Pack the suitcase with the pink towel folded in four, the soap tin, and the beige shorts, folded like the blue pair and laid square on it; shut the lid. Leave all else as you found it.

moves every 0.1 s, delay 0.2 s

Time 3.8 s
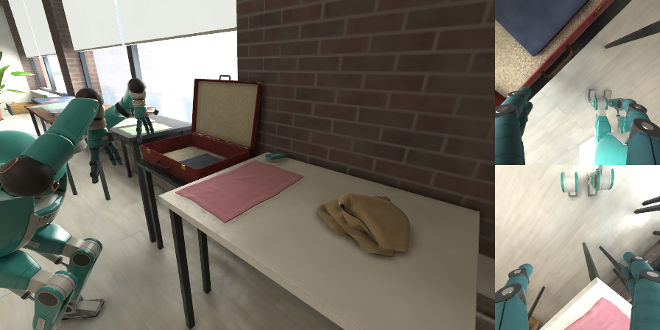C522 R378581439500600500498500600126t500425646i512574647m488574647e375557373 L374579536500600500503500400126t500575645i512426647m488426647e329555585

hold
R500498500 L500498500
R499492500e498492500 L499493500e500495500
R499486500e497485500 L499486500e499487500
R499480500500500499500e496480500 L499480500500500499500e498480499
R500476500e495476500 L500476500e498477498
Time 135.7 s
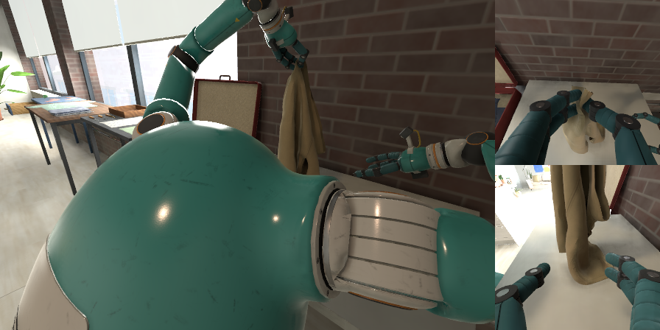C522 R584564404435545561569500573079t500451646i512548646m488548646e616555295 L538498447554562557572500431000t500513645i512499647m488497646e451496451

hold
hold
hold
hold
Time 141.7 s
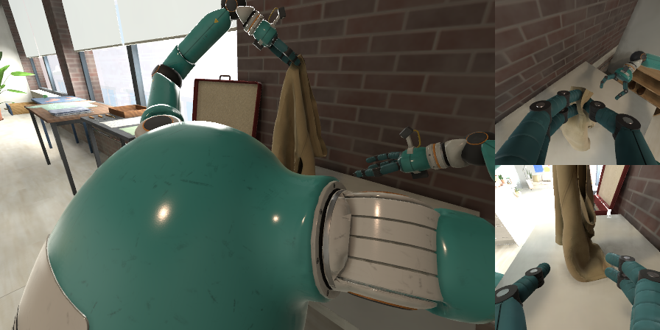C522 R584564404435545561569500573079t500451646i512548646m488548646e616555295 L537497448579562497496501400000t500513645i512499647m488498646e435509456

L499498501500511500500e504500501
L499499501500507500500
hold
hold
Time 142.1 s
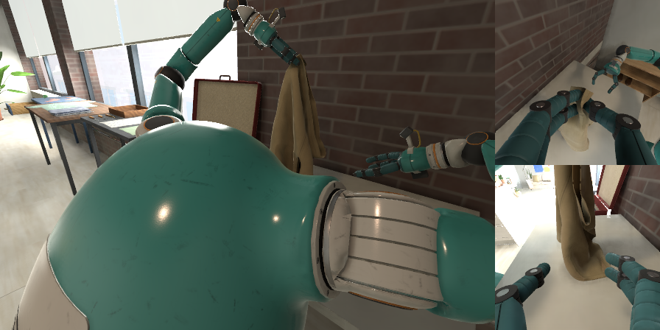C522 R584564404435545561569500573079t500451646i512548646m488548646e616555295 L537496448577562485481500402000t500513645i512499647m488498646e437510457

hold
hold
hold
hold
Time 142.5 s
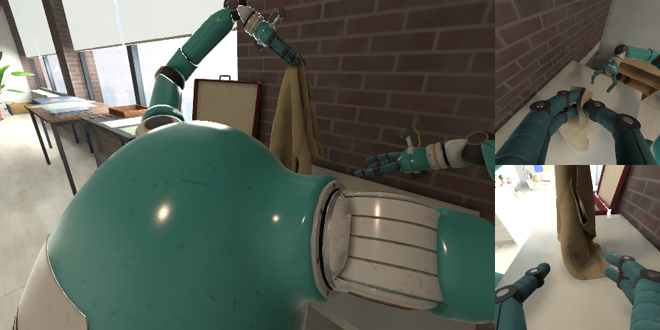C522 R584564404435545561569500573079t500451646i512548646m488548646e616555295 L537496448577562485481500402000t500513645i512499647m488498646e437510457

hold
L500499500
hold
hold
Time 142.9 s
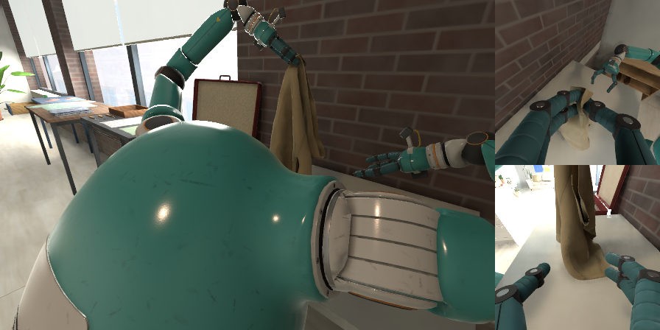C522 R584564404435545561569500573079t500451646i512548646m488548646e616555295 L537496448577562485481500402000t500513645i512499647m488498646e437510457

hold
hold
hold
hold
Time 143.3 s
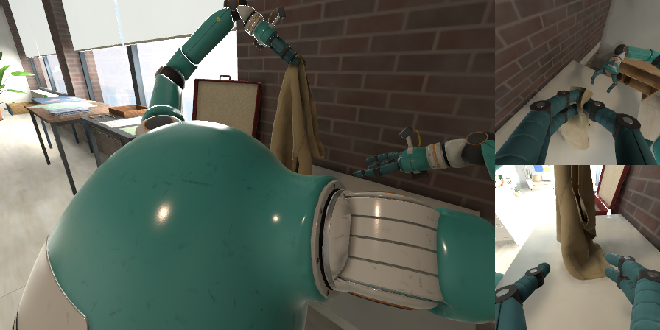C522 R584564404435545561569500573079t500451646i512548646m488548646e616555295 L537496448577562485481500402000t500513645i512499647m488498646e437510457

hold
hold
hold
hold
